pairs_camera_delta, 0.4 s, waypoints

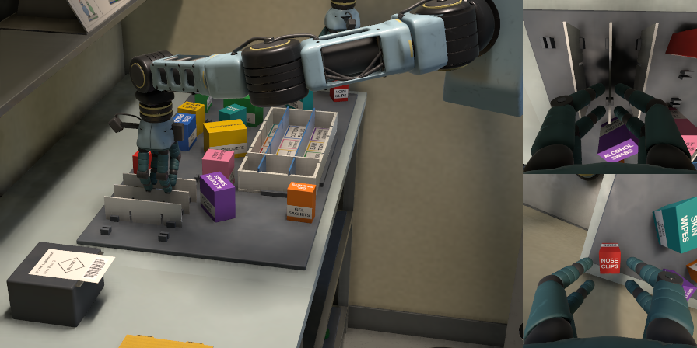R 195 -285 2134, -1 89 45, -98 8 -17, 44, tips 19 -30 131, 19 30 131, -19 31 131, -19 -31 131. L -190 16 1621, 0 90 44, 20 -44 88, 11, tips 19 14 131, 19 -14 131, -19 -14 131, -19 14 131. Base. Camera 810, 0 -89 -45

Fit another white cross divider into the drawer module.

R: position x=+0 y=+0 z=+0 grip=+1 thumb thumb_x=+0 thumb_y=-1 thumb_z=+0 index index_x=+0 index_y=+0 index_z=+0 middle middle_x=+0 middle_y=+1 middle_z=+0 ring ring_x=+0 ring_y=-1 ring_z=-1 | L: position x=+0 y=+11 z=+6 rotation rx=+0.0 ry=+0.1 rz=+0.0 grip=-1 thumb thumb_x=+0 thumb_y=-1 thumb_z=+0 index index_x=+0 index_y=+1 index_z=+0 middle middle_x=+0 middle_y=+1 middle_z=+0 ring ring_x=+0 ring_y=+0 ring_z=+0 | base forward=+0 left=+0 turn_left=+0.0
